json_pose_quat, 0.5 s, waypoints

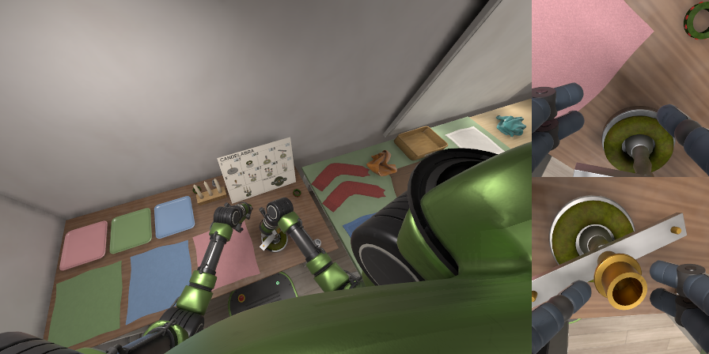R 334 -157 183, 7 -26 -96, 21 -94 27, 44, tips 0 -31 146, 12 30 147, -12 30 146. L 425 -33 167, 0 0 -100, 60 -80 0, 55, tips 0 37 145, 12 -36 146, -12 -35 146. Base. Head -20 58. Camera 97 -24 1073, 50 -18 -85, -34 -94 0
{"right": {"position": [0.334, -0.157, 0.183], "rotation": [0.136, 0.984, 0.111, 0.019], "gripper": 0.044, "thumb": [0.000, -0.031, 0.146], "index": [0.012, 0.030, 0.147], "middle": [-0.012, 0.030, 0.146]}, "left": {"position": [0.425, -0.033, 0.167], "rotation": [0.001, -0.948, -0.319, -0.001], "gripper": 0.055, "thumb": [0.000, 0.037, 0.145], "index": [0.012, -0.036, 0.146], "middle": [-0.012, -0.035, 0.146]}, "base": [0.000, 0.000, 0.000], "head": [-0.350, 1.013]}

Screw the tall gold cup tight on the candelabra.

{"right": {"position": [0.332, -0.159, 0.185], "rotation": [0.137, 0.874, 0.461, 0.071], "index": [0.012, 0.031, 0.147]}, "left": {"gripper": 0.056}, "head": [-0.352, 1.013]}
